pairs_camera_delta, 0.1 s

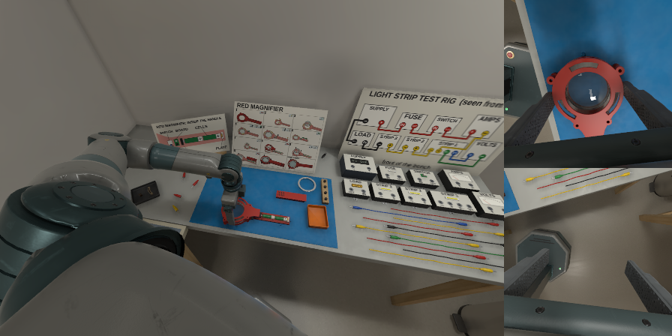R 573 193 261, 0 64 77, 84 42 -35, 128. L -68 165 801, 0 64 77, 18 -75 63, 114. Base. Head 33 50. Camera 756, 0 -64 -77

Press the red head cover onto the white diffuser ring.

R: position x=+0 y=+0 z=+0 | L: position x=+0 y=+1 z=+1 rotation rx=+0.0 ry=+0.0 rz=+0.1 grip=-10 | head pan=-0.1 tilt=+0.0
